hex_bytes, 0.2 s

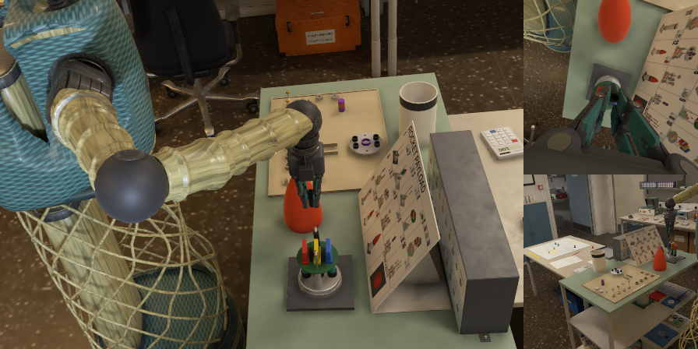R -25 1076 1101, 0 100 0, 100 0 -6, 13. Base. Camera 1349, -9 67 74, 99 13 0

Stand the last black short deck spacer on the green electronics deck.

5A2819855800800800FF3800800800
